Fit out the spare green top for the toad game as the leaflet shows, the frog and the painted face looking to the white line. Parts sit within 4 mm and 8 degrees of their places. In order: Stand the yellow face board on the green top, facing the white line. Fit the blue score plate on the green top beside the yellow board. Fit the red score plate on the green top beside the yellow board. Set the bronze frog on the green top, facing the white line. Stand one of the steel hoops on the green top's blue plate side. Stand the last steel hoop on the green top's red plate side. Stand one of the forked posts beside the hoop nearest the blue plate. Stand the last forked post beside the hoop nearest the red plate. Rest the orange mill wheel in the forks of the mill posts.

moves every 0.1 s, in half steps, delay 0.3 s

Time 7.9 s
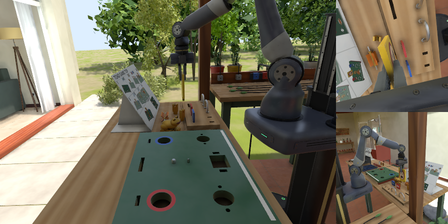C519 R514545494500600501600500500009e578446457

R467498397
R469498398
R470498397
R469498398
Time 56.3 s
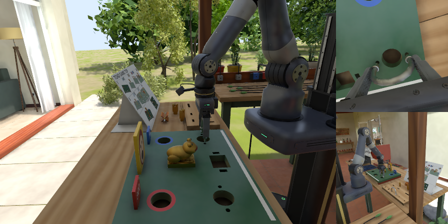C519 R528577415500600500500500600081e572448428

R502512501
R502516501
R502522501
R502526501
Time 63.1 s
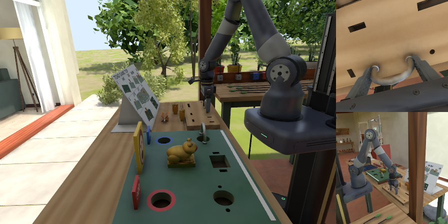C519 R547585505499600500499500600081e576453474

R508468407
R508480396
R507486393
R507490393498500499500
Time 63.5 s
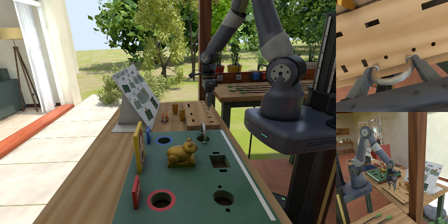C519 R548576495499600501500499600081e583446462

R508492391
R505494392
R504494391
R501494392
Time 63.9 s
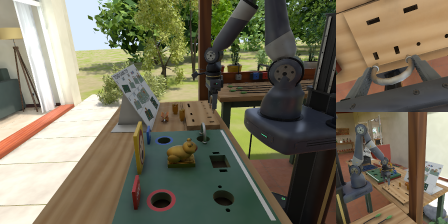C519 R549573472500600501500499600081e588442449

R499494391
R497494391
R494492392
R490492390
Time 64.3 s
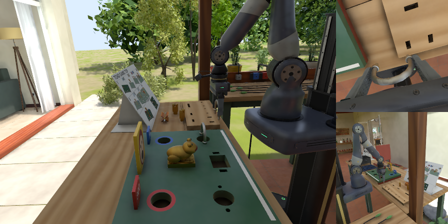C519 R549572448500600501500499600081e592441440

R488494391
R487494392
R485494391
R482494392
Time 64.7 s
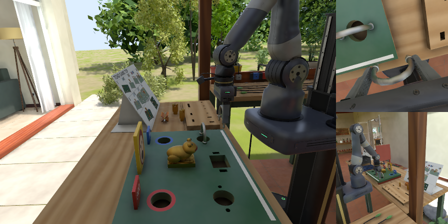C519 R547570424499600501499499600081e591441434

R480494391
R478494392
R477494394
R475494393
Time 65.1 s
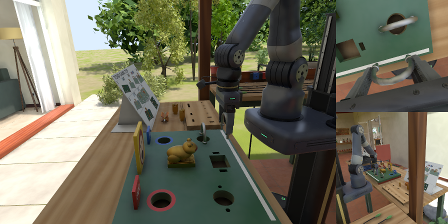C519 R544569401499600500499500600081e586443425

R472494393
R469494394
R468496396
R470500397
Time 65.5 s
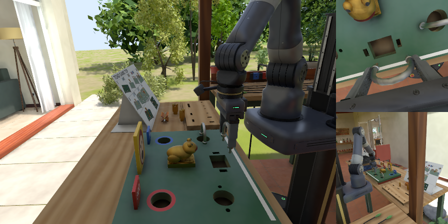C519 R539568377500600500499500600081e580447413

R472506402
R474518413
R479528432
R489532463
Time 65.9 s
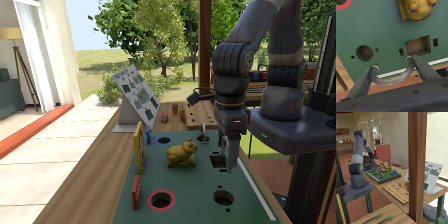C519 R532568354500600500500500600081e574455400

R497528489
R500516500
R501504503
hold
